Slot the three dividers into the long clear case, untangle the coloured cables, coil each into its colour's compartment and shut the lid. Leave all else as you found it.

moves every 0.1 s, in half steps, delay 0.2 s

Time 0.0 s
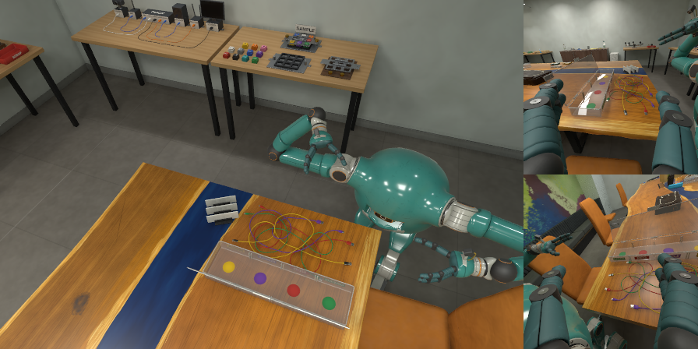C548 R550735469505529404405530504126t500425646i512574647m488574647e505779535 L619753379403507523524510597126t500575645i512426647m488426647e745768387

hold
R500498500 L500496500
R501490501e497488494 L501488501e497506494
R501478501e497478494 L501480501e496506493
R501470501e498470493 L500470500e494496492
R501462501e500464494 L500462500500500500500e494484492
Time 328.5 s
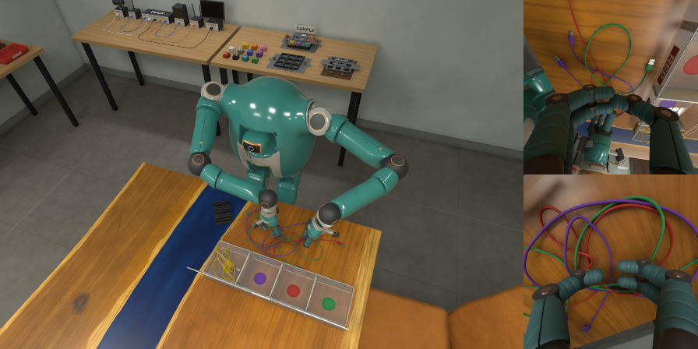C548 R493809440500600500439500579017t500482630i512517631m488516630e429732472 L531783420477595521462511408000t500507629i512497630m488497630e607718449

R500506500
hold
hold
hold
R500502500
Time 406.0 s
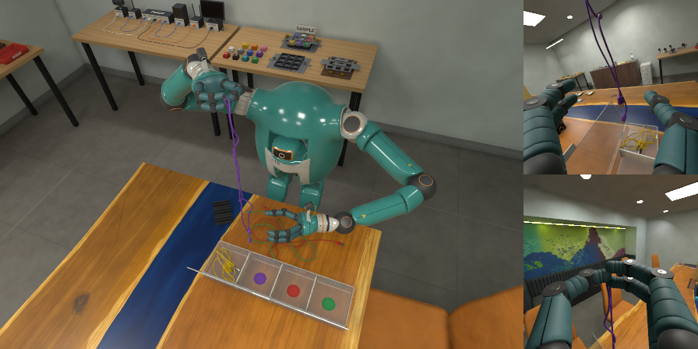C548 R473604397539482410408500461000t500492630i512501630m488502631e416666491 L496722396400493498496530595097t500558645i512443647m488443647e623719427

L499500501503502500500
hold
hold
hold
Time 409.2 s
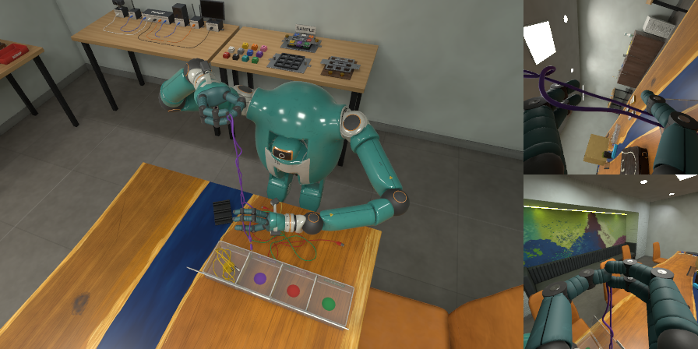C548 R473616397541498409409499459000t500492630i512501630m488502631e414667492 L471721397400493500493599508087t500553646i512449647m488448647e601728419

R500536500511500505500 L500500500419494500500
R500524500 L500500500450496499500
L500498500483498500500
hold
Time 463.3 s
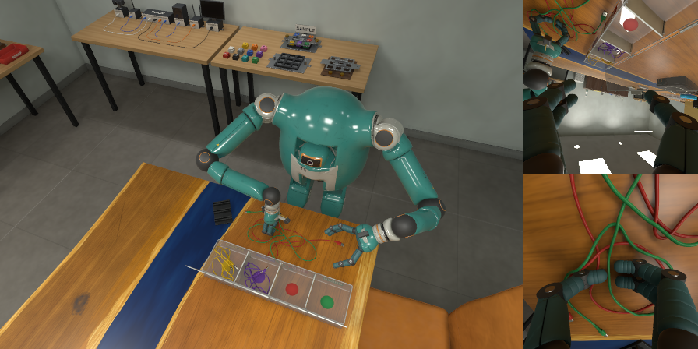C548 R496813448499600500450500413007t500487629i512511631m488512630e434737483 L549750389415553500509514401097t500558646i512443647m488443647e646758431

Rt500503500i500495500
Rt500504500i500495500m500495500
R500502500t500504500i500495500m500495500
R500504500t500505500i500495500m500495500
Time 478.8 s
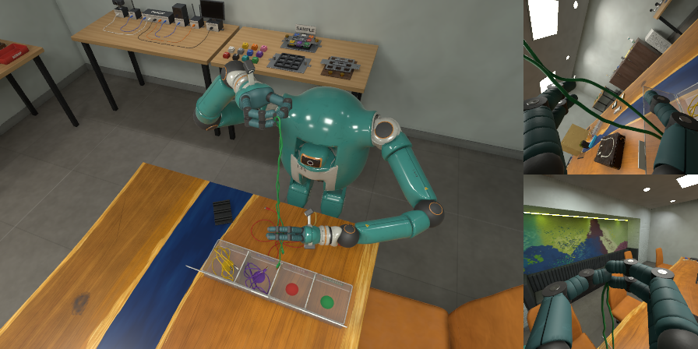C548 R500609386540492409408500460000t500492630i512502631m488503630e446672473 L497721385400493500494594535097t500558646i512443647m488443647e627730408

R501526499511500505500 L500500500419494500500
R499534499511500505500 L500500500417494500500
R499538499511498505500 L500500500418494501500e493528507
R499526499507498504500 L500500500449496501500
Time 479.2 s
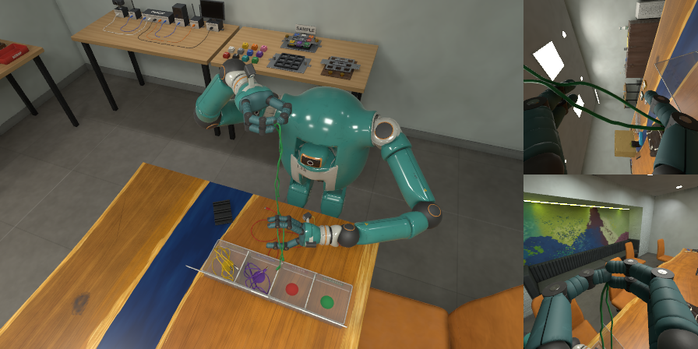C548 R500614385541502409409499459000t500492630i512502631m488503630e446672473 L497721385400493500494597476097t500558646i512443647m488443647e626734409

L500500500483498500500
hold
hold
hold
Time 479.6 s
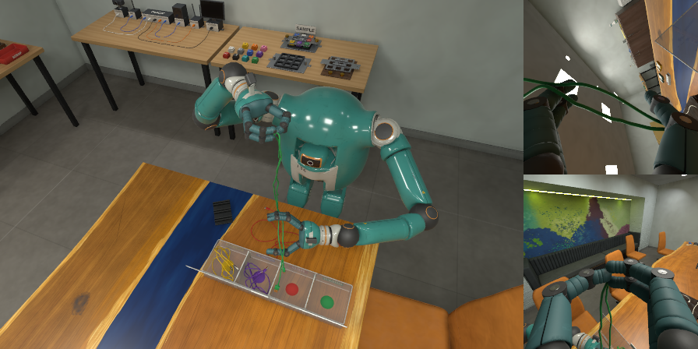C548 R500619385542507409409499458000t500492630i512502631m488503630e445673473 L497721385400493500494584447097t500558646i512443647m488443647e625737409

R500524497506500503500 L500500500459498499500
R500550497510500504500 L500500500418494498500e490528510
R499562499511500505500 L500502500404492499500
R500562500511498505500 L499500501401494501500
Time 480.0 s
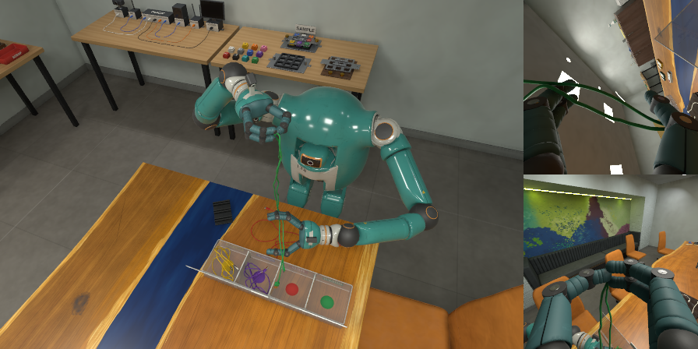C548 R500622385542510410409499458000t500492630i512502631m488503630e444675473 L497721385400493500495571430097t500558646i512443647m488443647e624739410

R501564499511498505500 L500500500400494500500
R500564497511498505500 L500500497398492499500
R500564492511498505500 L500498500397492500500
R500568480513498507500 L499502501397492500500
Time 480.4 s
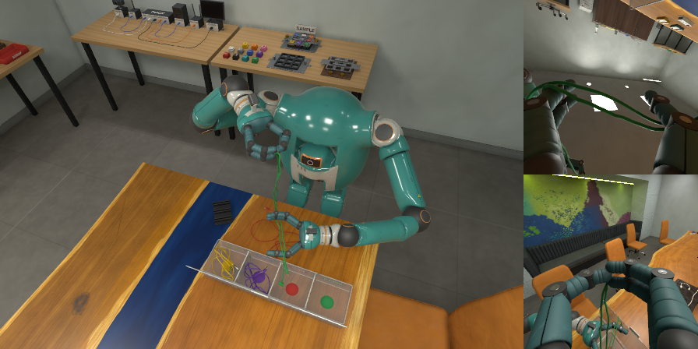C548 R500636384542519411410499457000t500492630i512502631m488503630e440680474 L497721385400493500500503400097t500558646i512443647m488443647e621746413

R502566466513498507500 L500500500397492500500
R504562453511498505500 L500500500400494500500
R501558442511500505500 L500502500402494500500
R500554436511500505500 L500500500402492500500i500499499
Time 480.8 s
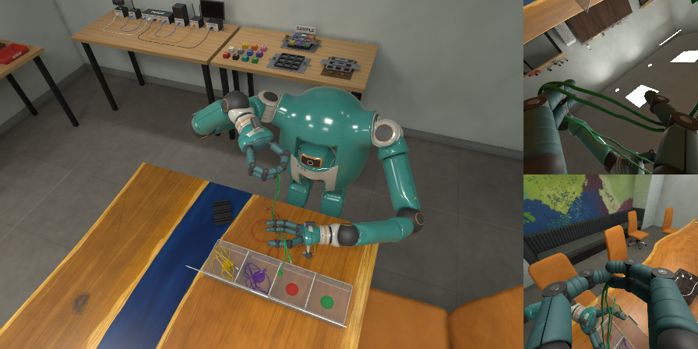C548 R500651379542529414410499456000t500492630i512502631m488503630e441685472 L497721385400493500505432427097t500558646i512443647m488443647e618752416

R503554433511498505500 L500500500405492500500
R503560433511498505500 L500500500411494500500
R501576442511500505500 L500500500414494500500
R501588453511500505500 L500500500417494500500
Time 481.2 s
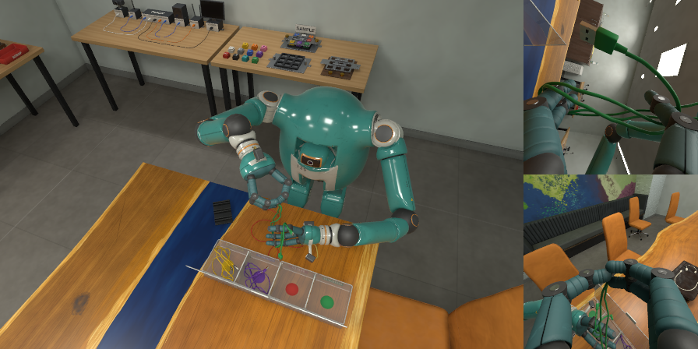C548 R500664365541538418411499455000t500492630i512502631m488503630e448687464 L497721385400493500507401491097t500558646i512443646m488443647e616755417

R500596469511500505500 L500500500419494500500
R500596483511500505500 L500500500424496501500
R501594496511498505500 L500500500428496500500i500500501
R501584504511498505500 L500500500431494500500
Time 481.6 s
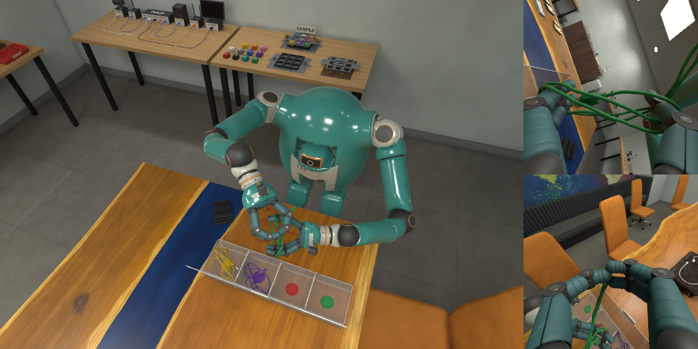C548 R500684356540548422411500455000t500492630i512502631m488503630e450695461 L497721385400493500506414551097t500558646i512443646m488443647e614758419

R499570510511500505500 L500500503434494500500
R499558513511500505500 L500502503439496499500t500501499
R502546513511498505500 L499500501442496499500
R502536513511498505500 L500500500442496499500
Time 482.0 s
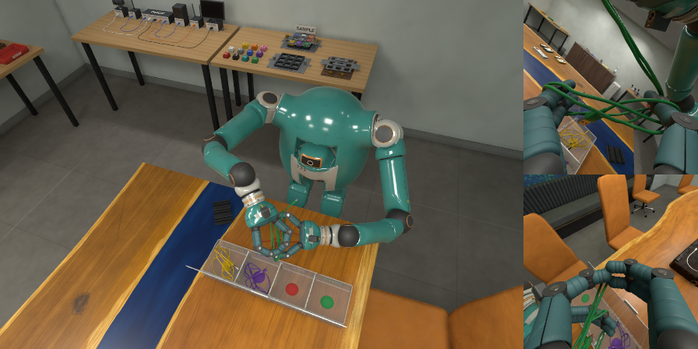C548 R500702357538556426411500454000t500492630i512502631m488503630e448701462 L497721385400493500503450587097t500557646i512443647m488443647e613759419

R502526513 L500498500443496501500t500503500
R500518511 L500500500449496501500t500503500
R500510506 L500500500467498499500t500503500
hold
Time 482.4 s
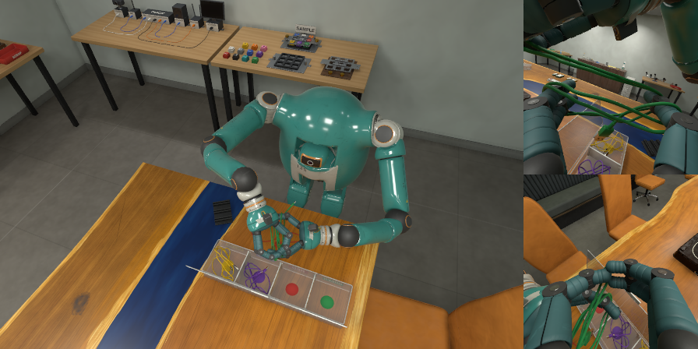C548 R500709360537561430412500453000t500492630i512502631m488503630e447702462 L497721385400493500501491600097t500557645i512443647m488443647e612759420

Li500500499
hold
hold
hold
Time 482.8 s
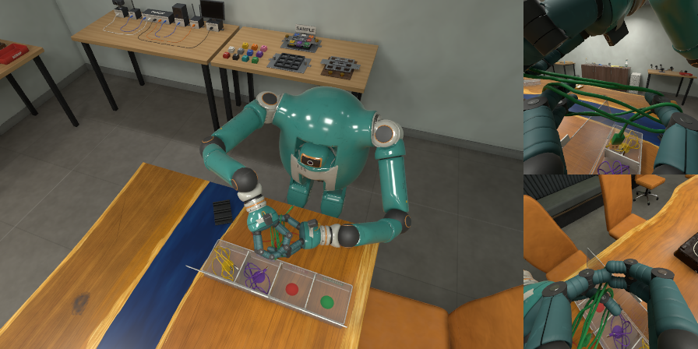C548 R500710361537561430412500453000t500492630i512502631m488503630e447702463 L497721385400493500500501600098t500558645i512443647m488443647e612759420

hold
hold
hold
hold
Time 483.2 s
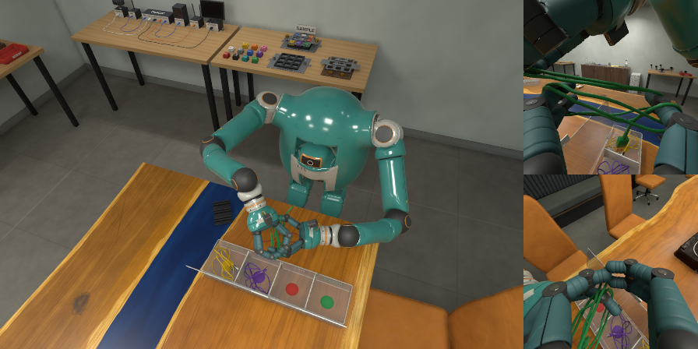C548 R500710361537561430412500453000t500492630i512502631m488503630e447702463 L497721385400493500500500600098t500558645i512443646m488443647e612759420

Li500499500
hold
Lt500501500
hold
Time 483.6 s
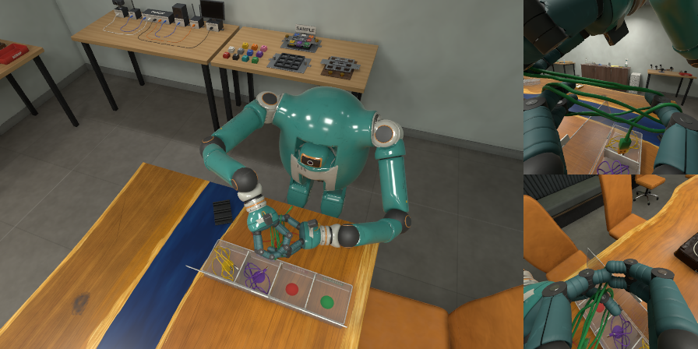C548 R500710361537561430412500453000t500492630i512502631m488503630e447702463 L497721385400493500500500600098t500558645i512443646m488443647e612759420

hold
hold
hold
Li500500501
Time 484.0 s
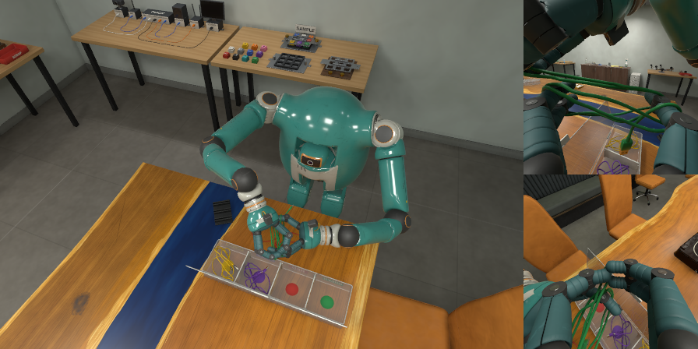C548 R500710361537561430412500453000t500492630i512502631m488503630e447702463 L497721385400493500500500600098t500558645i512443646m488443647e612759420

Rt500506496i500496497m500497497
R501500501t500496498i500507499m500507499
R504500501t500485500i500520500m500518500
R504500501t500480502i500523501m500522501
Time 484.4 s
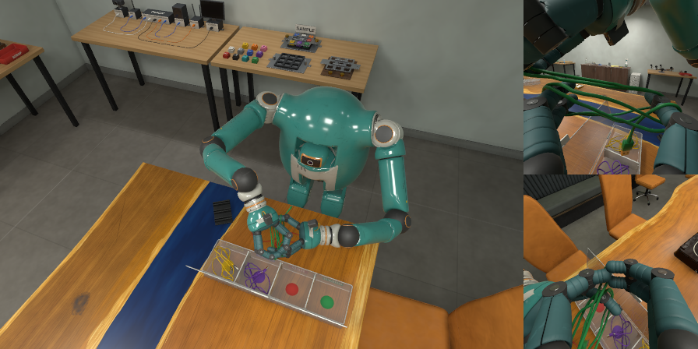C548 R500710361537561430412500453000t500492630i512502630m488504630e447702463 L497721385400493500500500600098t500558645i512443647m488443647e612759420

R506500503i500518501 Li500500499
hold
R503500503
R503500503t500499500
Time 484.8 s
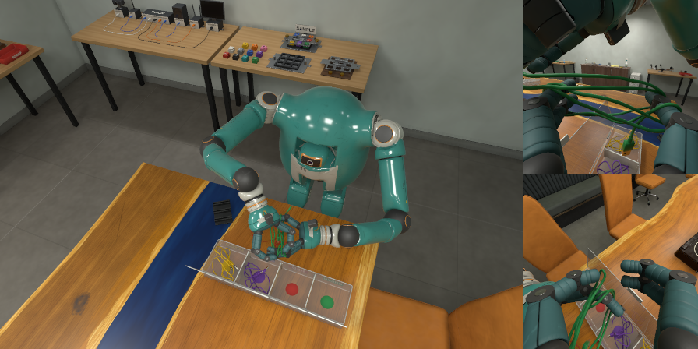C548 R502710361537561430412500453033t500474631i512524631m488524631e447702463 L497721385400493500500500600098t500559645i512443647m488443647e612759420

R504500501t500500499 Lt500499500
R504500501
R504496504
R500490508
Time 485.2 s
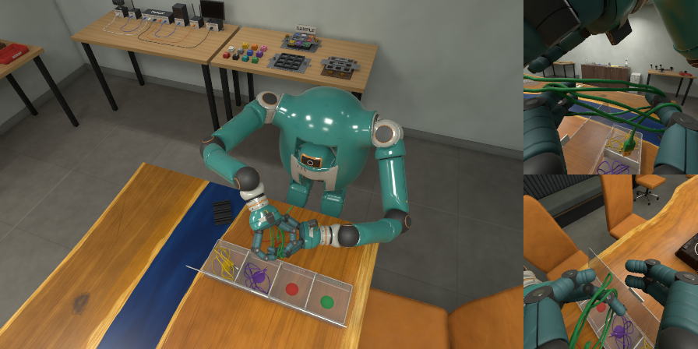C548 R502710361537561430412500453037t500472630i512526631m488526631e447702463 L497721385400493500500500600098t500558645i512443646m488443647e612759420

R496482513
R493474518
R490468521
R488460524
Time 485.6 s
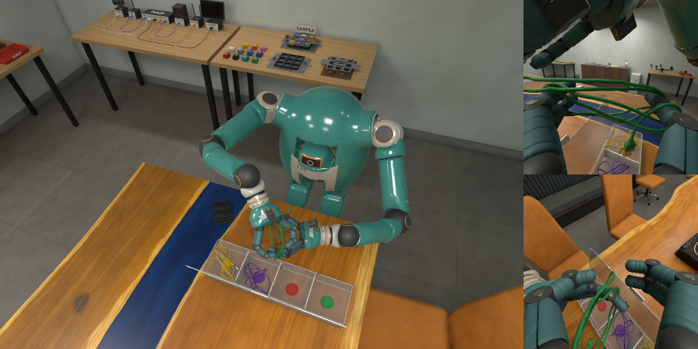C548 R502707364537561430412500453037t500472630i512526631m488526631e445701464 L497721385400493500500500600097t500558645i512443646m488443647e612759420

R488466521
hold
R499498501
hold
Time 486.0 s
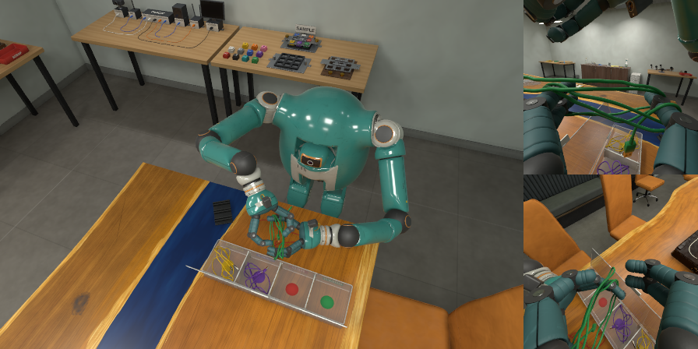C548 R500700368537561430412500453037t500472630i512526631m488526631e443697466 L497721386400493500500501600097t500558645i512443646m488443647e612759420

hold
hold
R492482517t500505500i500496500m500496500 Lt500501500
R479464536i500495500m500495500 L503502500
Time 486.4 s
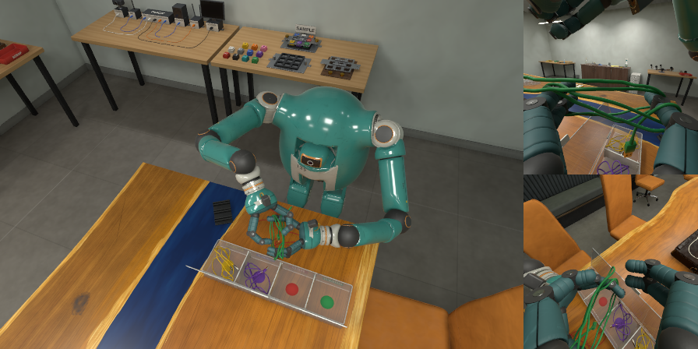C548 R500700368537561430412500453037t500472630i512526631m488526631e443697466 L497721385400493500500500600097t500558645i512443646m488443647e612759420

R467452557t500505500i500495500m500495500 L518512495500496500500
R457458573i500495500m500495500 L538528490500490497500
R452496576501494501500t500502500i500496500m500496500 L556540482500486494500
R449540570501490501500t500502500 L568548479501482493500
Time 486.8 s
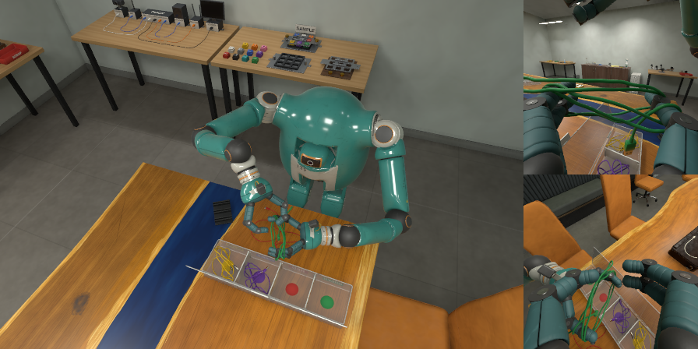C548 R494692378537561430412500453027t500477630i512521631m488522631e436694474 L500723385400493498498500600098t500559645i512443646m488443647e616761422

R449570562501490501500t500499500i500499500m500499500 L572554478503482494500
R453578557501492501500t500501499i500497499m500498499 L573552476501482496500e559522540
R456582554500492500500t500502500i500499500m500499500 L573552476501482493500t500499500e556520543
R456584554500490500500t500503499i500498499m500498499 L572552478501482493500e554514542
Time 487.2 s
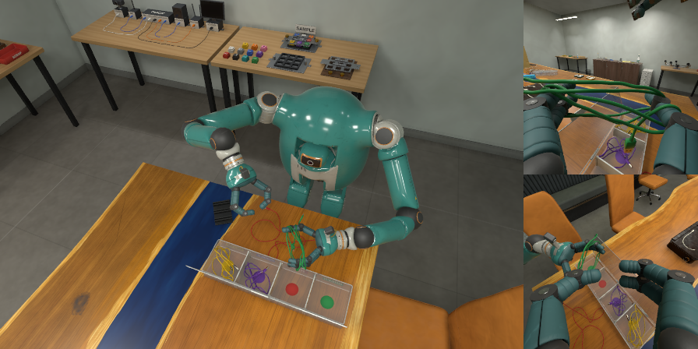C548 R484701393541562433414500448023t500478630i512518631m488518631e424703490 L515734380401498485485500599098t500559645i512443646m488443647e630765429

R454584553503490500500t500502500i500501500m500501500 L572554478501480493500
R454584553503492500500m500501500 L568558479501480493500
R454582553501492501500 L559562479501482493500
R454582553501492501500 L548570482503484491500
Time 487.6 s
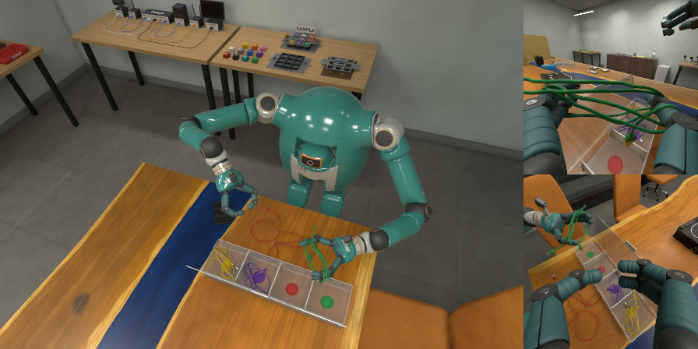C548 R474720405545562436418500443019t500481629i512517630m488517630e417711508 L531746374405504471471500596097t500558645i512443646m488443647e642768438

R456584552500492500500 L534570485507488484500t500501500
R457584553500492500500 L522568488510496476500
R454584553503492500500 L511568491511500472500
R454582553503492500500e501510562 L503568494512500473500
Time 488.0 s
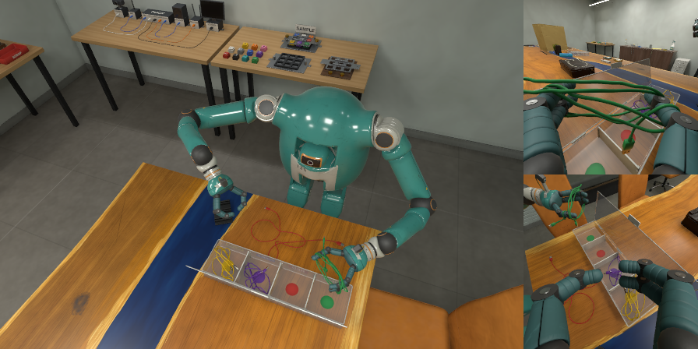C548 R464738417548563439422499438020t500481629i512518630m488518630e415716525 L541761371409514461461500592097t500558646i512443646m488443647e647768443

R457580550501492501500e502508555 L496570496511500474500
R460574547501492501500 L494566497510500476500
R469554534500494500500 L494554497508500480500i500500501
R482532521500496500500 L496536499505500486500
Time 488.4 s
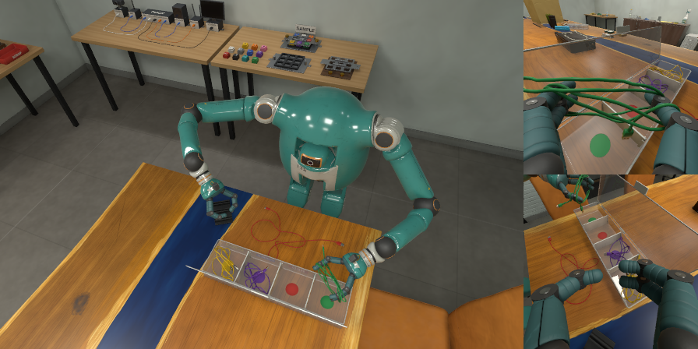C548 R454756429551564443426500433020t500481629i512518630m488518630e415719538 L541777370414535464462500592098t500558646i512443646m488443647e647766440

R493516510 L499520499
hold
L500500500501500499500
hold
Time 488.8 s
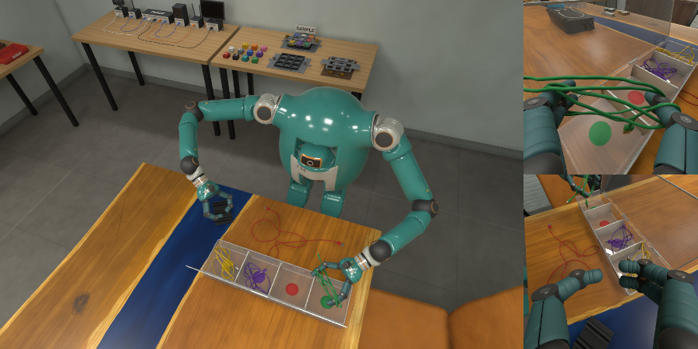C548 R451763433553564444427500431020t500481629i512518630m488518630e416720540 L541784369417543465462501592098t500558646i512443647m488443647e645766438

Li500500499
hold
hold
hold
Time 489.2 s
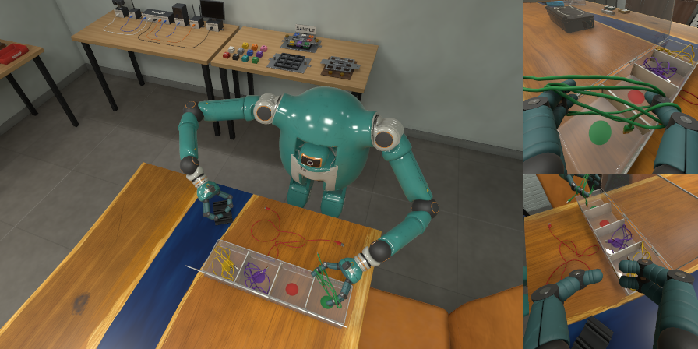C548 R451763433553564444427500431020t500481629i512518630m488518630e416720540 L540784369417544465462500592097t500558646i512444647m488443647e645766438

hold
hold
hold
hold
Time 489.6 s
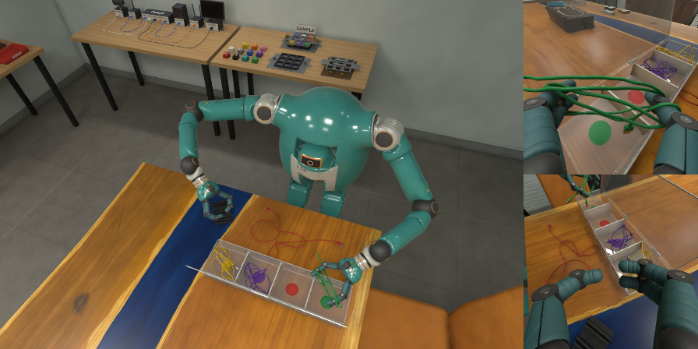C548 R451763433553564444427500431020t500481629i512518630m488518630e416720540 L540784369417544465462500592097t500558646i512444646m488443647e645766438

hold
L506506500504498493500
L514514500507498484500
L520522500510500476500
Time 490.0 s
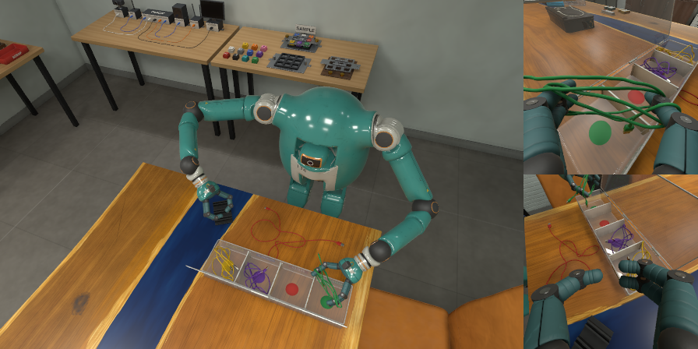C548 R451763433553564444427500431020t500481629i512518630m488518630e416720540 L541784369417545465461500592097t500558646i512444646m488443647e645765438

L521528498512500470500
L517526497515500467500e485478469
L513522493515500467500
L508518494512500473500
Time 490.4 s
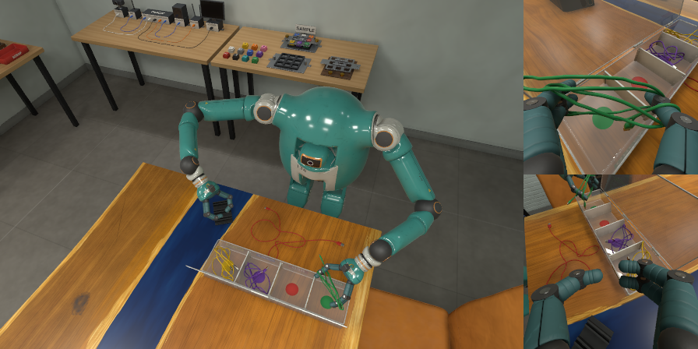C548 R451763433553564444427500431020t500481629i512518630m488518630e416720540 L545789369428562469461500592097t500558646i512444646m488443647e645761433

L507514496508500480500
L504506496
hold
hold
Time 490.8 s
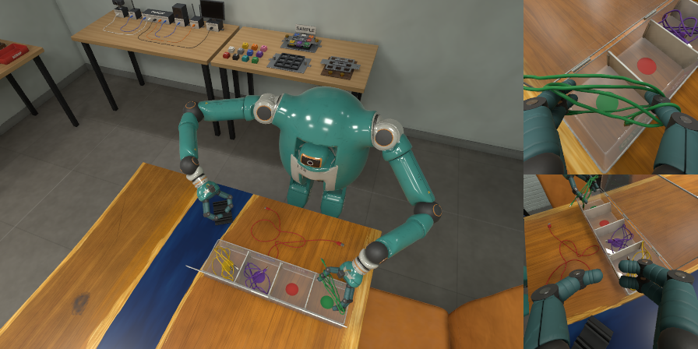C548 R451763433553564444427500431020t500481629i512518630m488518630e416720540 L547793368440576475461500592098t500558646i512444646m488443647e641757427

L499500501
hold
hold
hold
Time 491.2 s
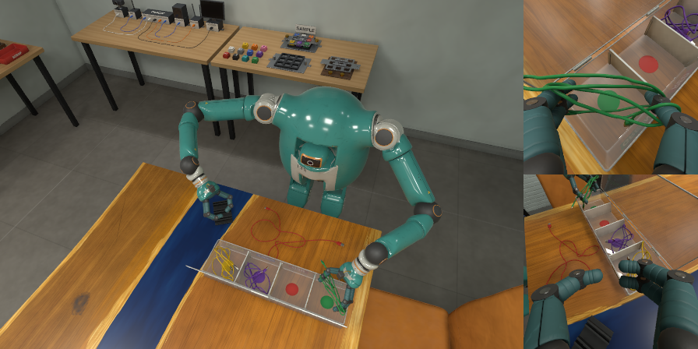C548 R451763433553564444427500431020t500481629i512518630m488518630e416720540 L547793368440576475461500592098t500558646i512444646m488443647e641757427

L499500501
hold
hold
hold
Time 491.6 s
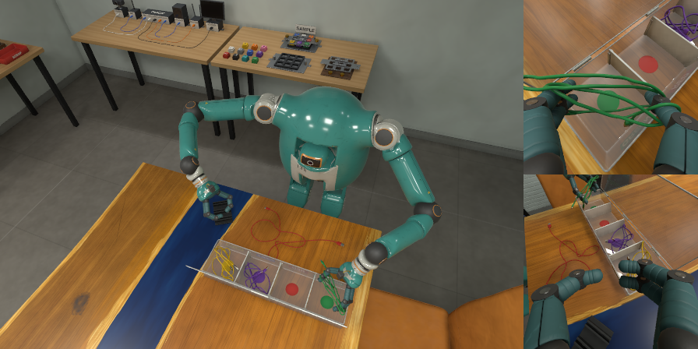C548 R451763433553564444427500431020t500481629i512518630m488518630e416720540 L547793368440576475461500592098t500558646i512444646m488443647e641757428

hold
L500504500501500496500t500491500i500509500m500507500
L499508499503500491500t500488500i500513500m500511500
L499508499504500490500t500489500i500513498m500511500
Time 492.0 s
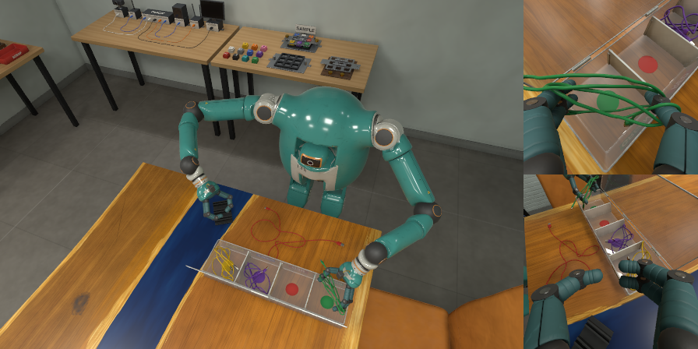C548 R451763433553564444427500431020t500481629i512518630m488518630e416720540 L547794368441577475461500592094t500557646i512445646m488445647e641757427

L499508499504500490500t500493500i500512491m500511495
L500510497505500489500t500496498i500512486m500511489
L499510499505500489500t500496496i500504493m500511486
L499510499504500490500t500494492i500503494m500504493
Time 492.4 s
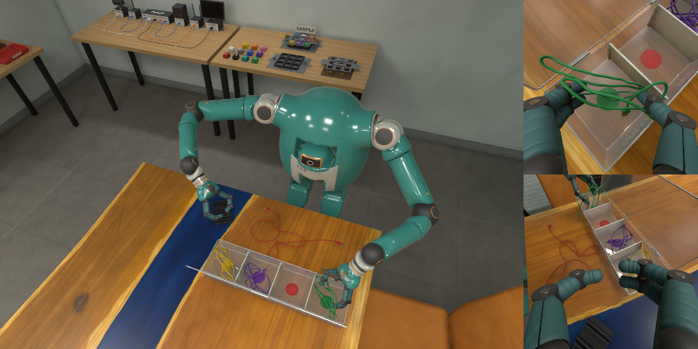C548 R451763433553564444427500431020t500481629i512518630m488518630e416720540 L547796368447582478461500592066t500545645i512464638m488461642e638756424

L499512499504500490500t500491489m500503495
L499512499505500489500t500495493i500502497
L499510499505500489500t500498496m500501498
L499510499504500487500t500499496
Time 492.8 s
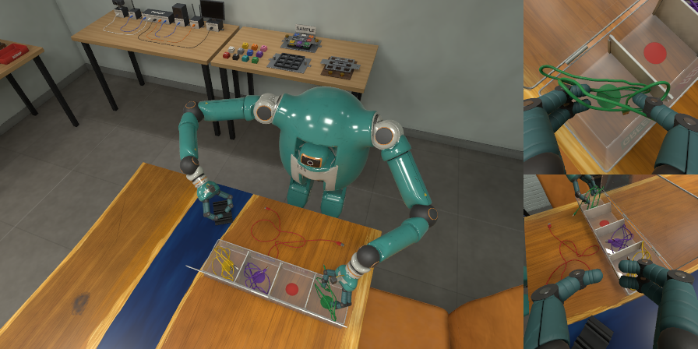C548 R451763433553564444427500431020t500481629i512518630m488518630e416720540 L547798368454587481461500592052t500536635i512467633m488467633e634754422

L499510499507500484500t500498500i500501499m500501499
L499510499510498479500t500497502i500504498m500504498
L497510497510498476500t500497502i500505498m500505498
L496510499511500474500t500497499m500504498
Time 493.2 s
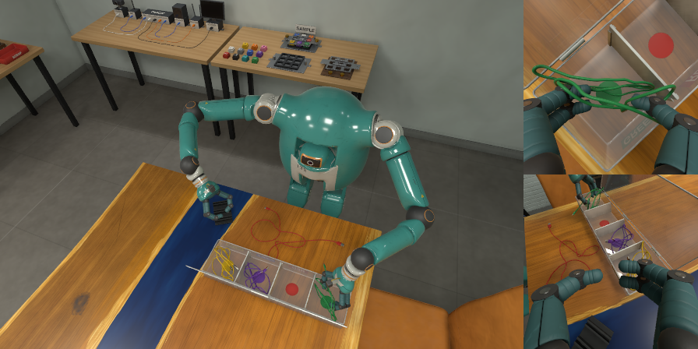C548 R451763433553564444427500431020t500481629i512518630m488518630e416720540 L547801368465593485461500592049t500534634i512468631m488468631e628752418

L497510500511500474500t500498497i500503499m500503499
L496510499511500474500t500499497i500502500
L499510499511500474500t500500498
L497508500511500477500
